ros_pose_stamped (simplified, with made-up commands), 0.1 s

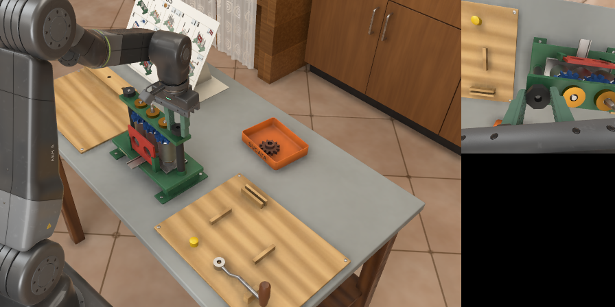R 548 95 201, 0 0 -100, -10 99 0, 35. Base. Camera -76 -621 994, 55 48 -68, 66 -75 1
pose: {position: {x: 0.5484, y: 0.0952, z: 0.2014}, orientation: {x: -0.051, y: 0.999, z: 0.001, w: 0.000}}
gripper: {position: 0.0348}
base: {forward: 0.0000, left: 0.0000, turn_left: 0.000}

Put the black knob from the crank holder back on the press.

pose: {position: {x: 0.5489, y: 0.0950, z: 0.1989}, orientation: {x: -0.051, y: 0.999, z: 0.002, w: 0.000}}
gripper: {position: 0.0248}
base: {forward: -0.0001, left: -0.0001, turn_left: 0.000}
